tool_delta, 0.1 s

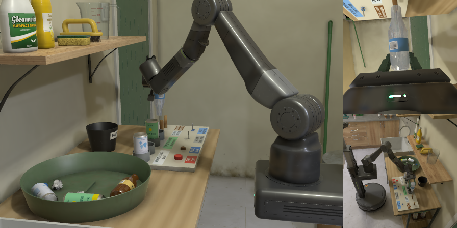R -56 301 1687, 10 45 89, -99 -1 12, 48. Base. Camera 538, 0 24 97, 100 1 0

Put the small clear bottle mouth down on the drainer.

R504497541501496500498 B500500500
